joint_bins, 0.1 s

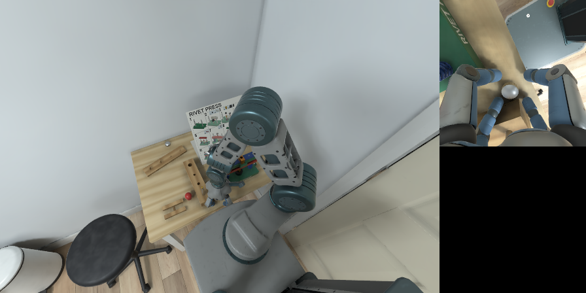R joints 80 -120 28 142 0 11 -68, 272 -8 21, -1 0 -100, -31 95 0, 60, tips 0 -39 157, 39 0 157, 0 39 157, -39 0 157. Torso joints 589. Base. Head -28 52. Camera 6 128 794, 54 -29 -79, -47 -88 0

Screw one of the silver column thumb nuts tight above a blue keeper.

128 129 128 128 128 129 127 95 128 128 128 128 128 128 128 128 128 128 128 128 128 128 128 128 128 128
